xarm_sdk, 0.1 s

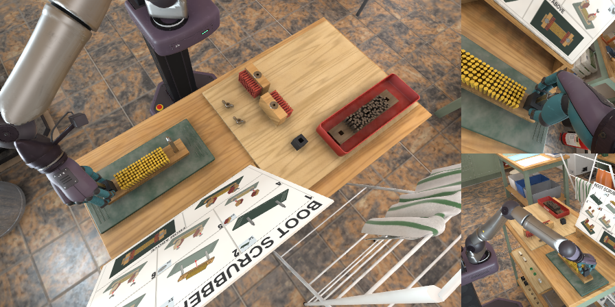R 513 -455 70, -1 4 -100, 100 0 -1, 27, tips 15 25 124, 24 67 126, 6 67 125, -10 42 56, -22 41 51. Base. Camera 783 -242 660, -26 19 -95, 57 82 1
arm.set_servo_cartesian([512.9, -454.7, 70.3, -179.6, -2.2, 90.0])
arm.set_gripper_position(235)
arm.move_thumb(15.2, 25.2, 124.2)
arm.move_index(23.5, 66.6, 125.6)
arm.move_middle(6.1, 66.9, 125.3)
arm.move_ring(-9.7, 42.5, 56.0)
arm.move_little(-21.8, 41.4, 51.1)
base.move(0.0, 0.0, 0.0)

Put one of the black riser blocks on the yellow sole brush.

arm.set_servo_cartesian([512.9, -454.7, 59.2, -179.7, -2.2, 89.9])
arm.set_gripper_position(104)
arm.move_thumb(16.1, 41.2, 120.2)
arm.move_index(22.5, 57.6, 123.6)
arm.move_middle(6.1, 59.9, 123.3)
arm.move_ring(-9.8, 42.6, 55.7)
arm.move_little(-21.1, 40.5, 51.9)
base.move(-0.2, 0.1, 0.0)
